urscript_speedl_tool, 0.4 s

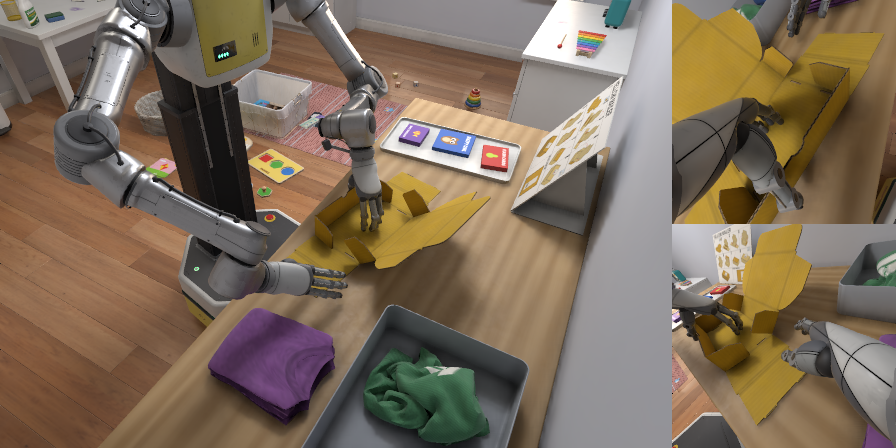R -87 815 723, -2 68 74, 97 19 -14, 59, tips 25 81 121, 28 152 107, 5 162 113, -18 155 106. L 59 845 969, -12 98 18, -37 -22 91, 104, tips 9 11 130, 25 -114 132, 6 -125 128, -12 -116 129. Base. Camera 1633, 0 68 73, 100 0 0

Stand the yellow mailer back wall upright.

speedl(in_tool([0.000, 0.000, 0.000, 0.00, 0.00, 0.00]), a=5) # right
rq_move(0) # right
set_thumb([-0.026, -0.187, -0.053]) # right
set_index([-0.003, -0.013, 0.005]) # right
set_middle([0.002, -0.035, -0.002]) # right
set_ring([0.013, -0.022, 0.001]) # right
speedl(in_tool([0.000, 0.000, 0.000, 0.00, 0.00, 0.00]), a=5) # left
rq_move(0) # left
set_thumb([0.000, 0.000, 0.000]) # left
set_index([0.000, 0.000, 0.000]) # left
set_middle([0.000, 0.000, 0.000]) # left
set_ring([0.000, 0.000, 0.000]) # left
set_base([0.000, 0.000, 0.000])
